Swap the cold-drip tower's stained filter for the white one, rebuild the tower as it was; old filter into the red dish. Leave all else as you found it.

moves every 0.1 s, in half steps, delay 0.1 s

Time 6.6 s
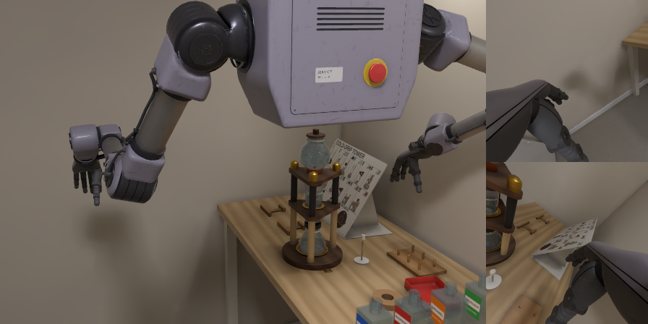C516 R628615590500600500469500595096t515488623i526605624m505606625r484606622l460602603e667528503 L389615572500600500531500405096t515512623i526395624m505394625r484394622l460398603e440573481

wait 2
Rr501490501l500498501
Rr504458494l505476507
Rr505437467l511447495
Rr503450447l512440467
Rr501479458l507462454
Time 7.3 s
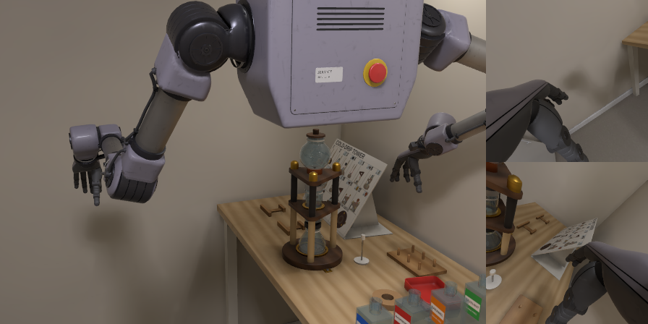C516 R628615590500600500469500595096t515488623i526605624m505606625r488562613l466574609e667528503 L389615572500600500531500405096t515512623i526395624m505394625r484394622l460398603e440573481

Rr500496480l501490466
Rr500499493l499502485
Rr500500495l500501494
R500494500r500501496e500494500 L500494500
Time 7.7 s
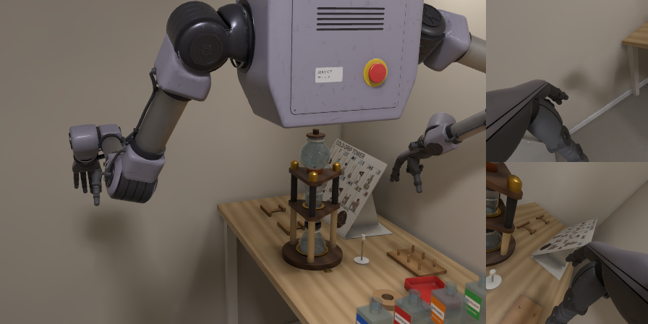C516 R628615590500600500469500595096t515488623i526605624m505606625r489539570l473538563e667528503 L389615572500600500531500405096t515512623i526395624m505394625r484394622l460398603e440573481

R500480500e500480500 L500480500e500480500
R500464500l500500499e501462501 L500464500e500464500
R500454500e502448504 L500456500e500456500
R500456500e499456499 L500456500e500454500
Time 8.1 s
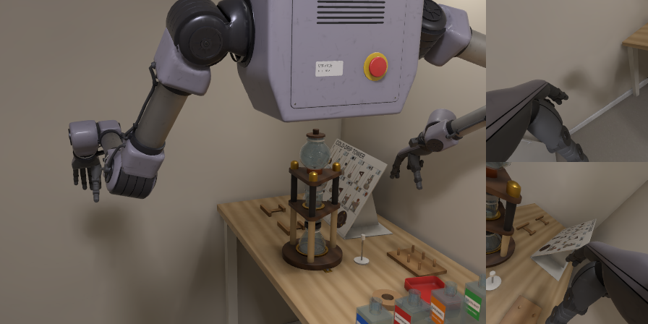C516 R627611590500600500469500595096t515488623i526605624m505606625r489540566l473537560e668524503 L389611572500600500531500405096t515512623i526395624m505394625r484394622l460398603e440570481

R501468499e498472496 L500468500e501464501
Re498490496
R500498500
hold
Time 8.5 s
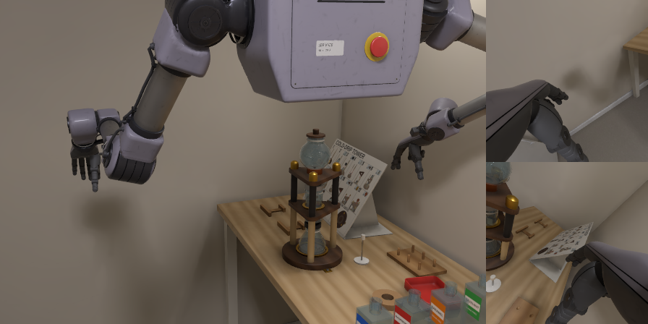C516 R628604590500600500469500595096t515488623i526605624m505606625r489540566l473537560e667517502 L389604572500600500531500405096t515512623i526395624m505394625r484394622l460398603e440563481

hold
hold
L512506490
L526512478499502501500
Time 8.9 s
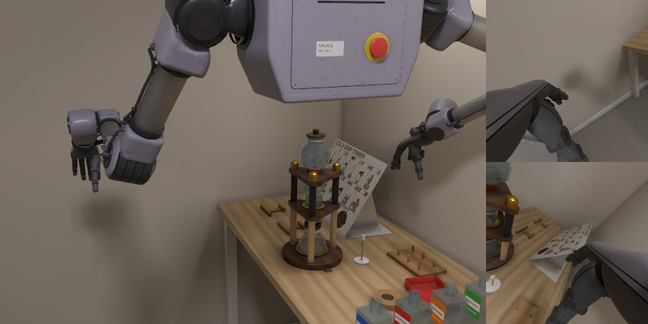C516 R627605590500600500469500595096t515488623i526605624m505606625r489540566l473537560e667517503 L389605572500600500531500405096t515512623i526395624m505394625r484394622l460398603e440563481

L548524458
L562526446499502501500
L573528434499504501500
L576522431499504501500
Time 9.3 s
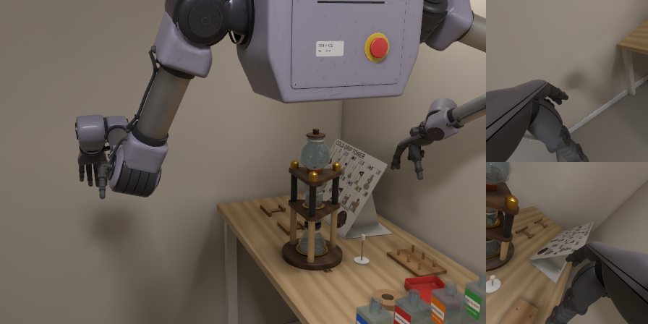C516 R627605590500600500469500595096t515488623i526605624m505606625r489540566l473537560e667517503 L398608564499600499530500405096t515512623i526395624m505394625r484394622l460398603e444568471

L576514426
L574508422
L573500423
L571494422
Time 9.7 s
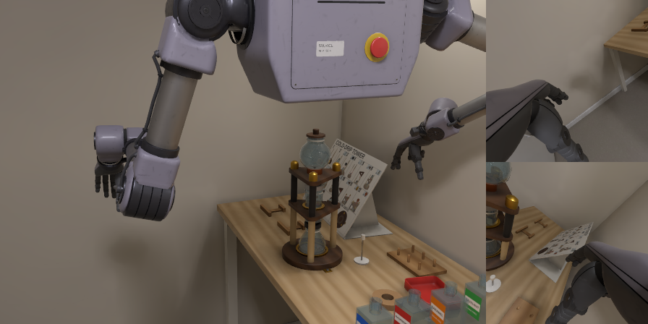C516 R627605590500600500469500595096t515488623i526605624m505606625r489540566l473537560e667517503 L413611549497600499528500404096t515512623i526395624m505394625r484394622l460398603e454573452

L571486419500500497500
L567480420501498496500
L563474422
L555472428500498497500
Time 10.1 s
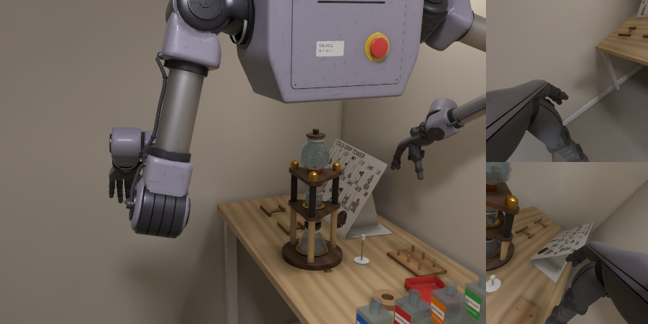C516 R627605590500600500469500595096t515488623i526605624m505606625r489540566l473537560e667517503 L428609532498600500529500404096t515512623i526395624m505394625r484394622l460398603e463573434

L541474445500498497500
L529480461500498497500
L515488481
hold
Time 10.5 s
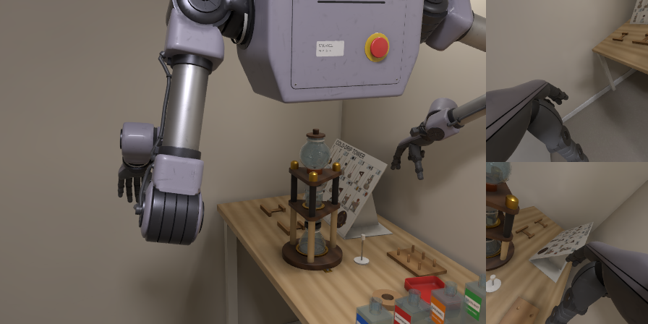C516 R627605590500600500469500595096t515488623i526605624m505606625r489540566l473537560e667517503 L437604520500600500530500405096t515512623i526395624m505394625r484394622l460398603e470569421

L500500500
hold
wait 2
R499498501
R496492507
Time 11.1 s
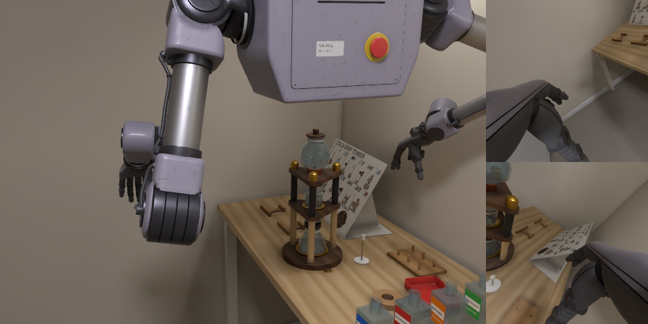C516 R627605590500600500469500595096t515488623i526605624m505606625r489540566l473537560e667517503 L438603519500600500530500405096t515512623i526395624m505394625r484394622l460398603e470569420

R491482519503502500500
R482470530503504500500
R474460539503504500500
R464446546
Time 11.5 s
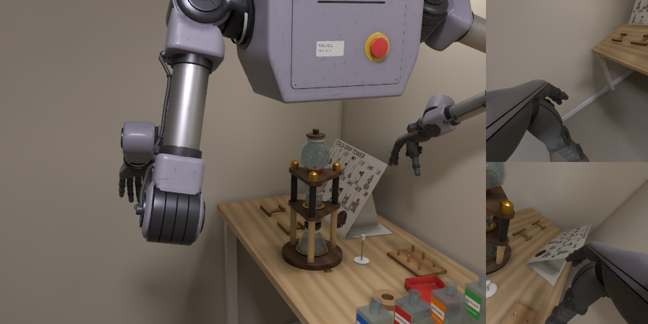C516 R626601594500600501470499596096t515488623i526605624m505606625r489540566l473537560e667518504 L438603519500600500530500405096t515512623i526395624m505394625r484394622l460398603e470569420

R455434548
R446422545500498500500
R437416537499494501500
R433410530497488503500
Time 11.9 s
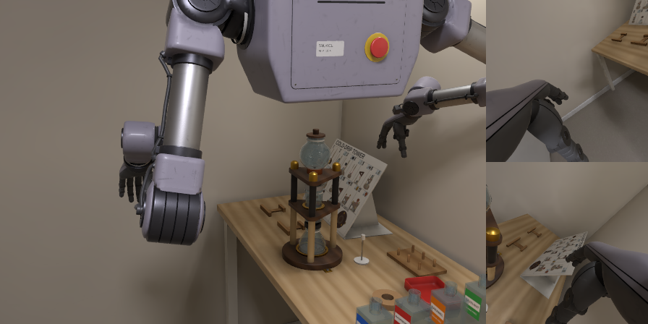C516 R617588603500600502471498596096t515488623i526605624m505606625r489540566l473537560e663526508 L438603519500600500530500405096t515512623i526395624m505394625r484394622l460398603e470569420

R431406520497482503500
R434404512499476501500
R439410503499476499500
R446416499499476499500
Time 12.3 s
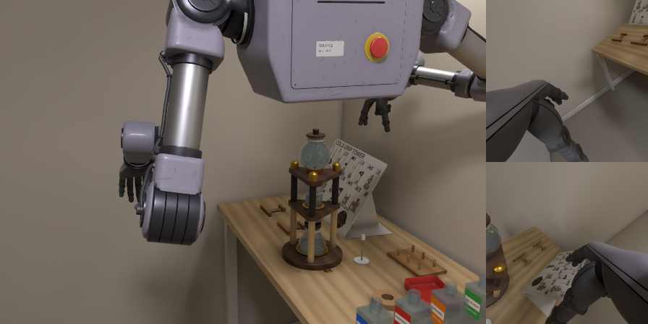C516 R603569608498600500460499592096t515488623i526605624m505606625r489540566l473537560e657532516 L438603519500600500530500405096t515512623i526395624m505394625r484394622l460398603e470569420

R456430494499478499500
R469444492501480499500
R477462492501486499500
R489480495500492500500
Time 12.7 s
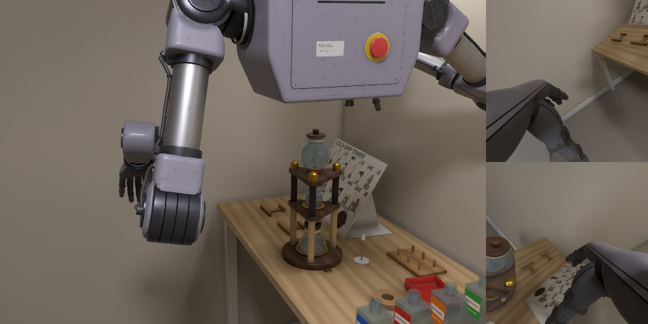C516 R593554607499600500446500584096t515488623i526605624m505606625r489540566l473537560e652535524 L437603519500600500530500405096t515512623i526395624m505394625r484394622l460398603e470569420

hold
hold
hold
hold
B501503498
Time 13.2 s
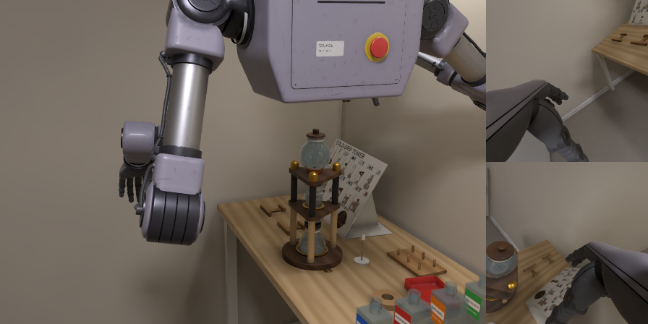C516 R592551606499600500443500582096t515488623i526605624m505606625r489540566l473537560e652535526 L438603519500600500530500405096t515512623i526395624m505394625r484394622l460398603e470569420

B504508493
B507516486
B510523480
B513530474
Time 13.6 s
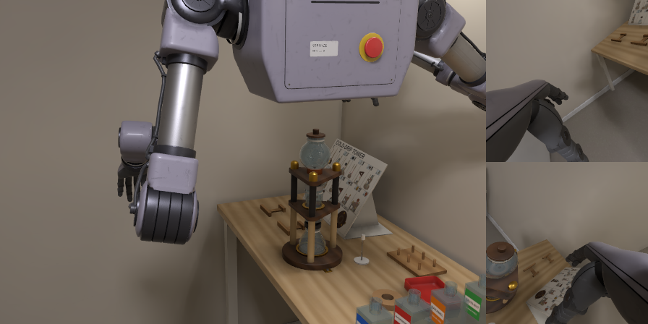C516 R592551606499600500444500583096t515488623i526605624m505606625r489540566l473537560e649535524 L435603521500600500529500404096t515512623i526395624m505394625r484394622l460398603e466569422

B517537468
B520543462
B523548458
B526553454
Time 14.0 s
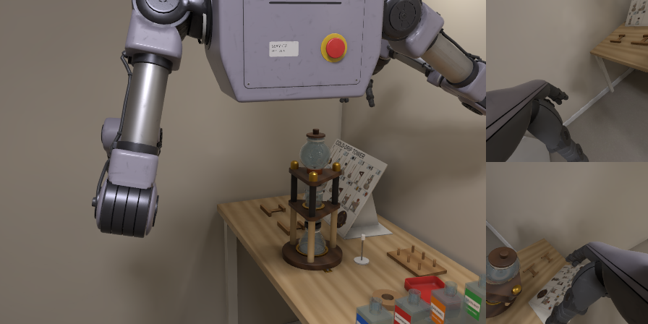C516 R588551602499600500452500588096t515488623i526605624m505606625r489540566l473537560e639534516 L425603532500600500520500402096t515512623i526395624m505394625r484394622l460398603e447569430

B528557450
B529560447
B530563444
B533567441
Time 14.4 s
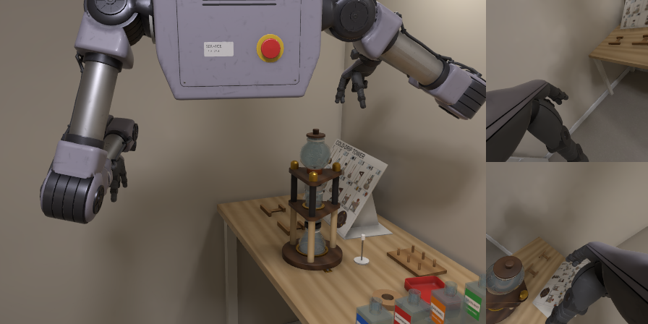C516 R582551598499600500464499593096t515488623i526605624m505606625r489540566l473537560e620534505 L411603551500600500506500400096t515512623i526395624m505394625r484394622l460398603e418569447

R499500501499500499500 B534568440
L501500501501500499500 B533567441
L500500500 B533567440
B533566441
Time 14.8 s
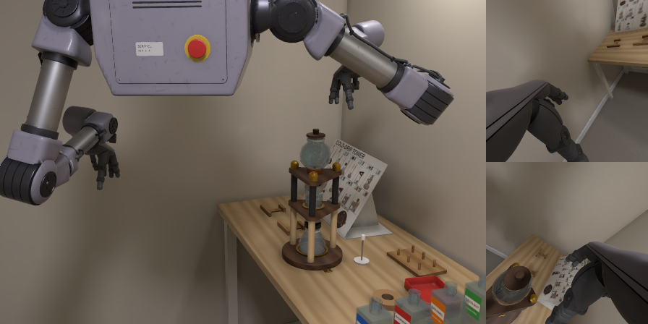C516 R573551593500600500481500598096t515488623i526605624m505606625r489540566l473537560e594535496 L397603577500600500489500401096t515512623i526395624m505394625r484394622l460398603e386569473

B532564442
B530562445
B529560447
B527556451
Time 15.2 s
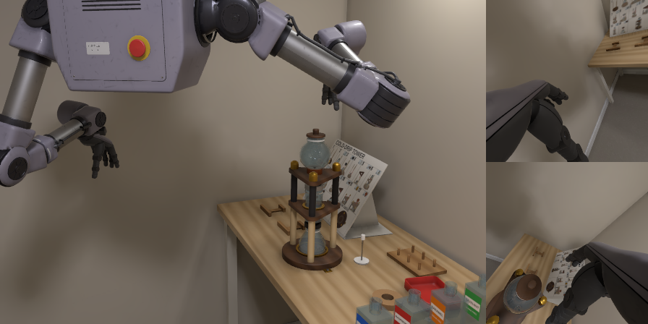C516 R565551590500600500498500600096t515488623i526605624m505606625r489540566l473537560e570535491 L388603603501600500473500404096t515512623i526395624m505394625r484394622l460398603e360569503

L503500500 B525553454
B523548458
B519540464
B516535469
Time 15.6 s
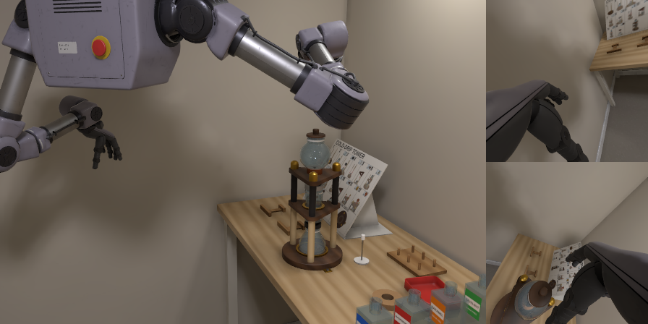C516 R557551590500600500511500599096t515488623i526605624m505606625r489540566l473537560e549536490 L384603626500600500460500408096t515512623i526395624m505394625r484394622l460398603e343569530

B512528476
B509521482
B507514487
B503507494
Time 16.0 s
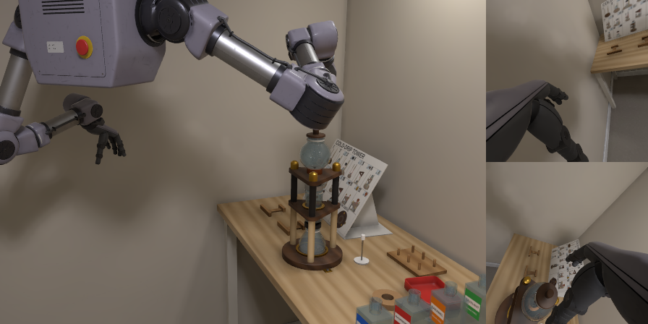C516 R553551589500600500518500598096t515488623i526605624m505606625r489540566l473537560e537536491 L383603639501600500453500412096t515512623i526395624m505394625r484394622l460398603e335569546

hold
hold
hold
hold
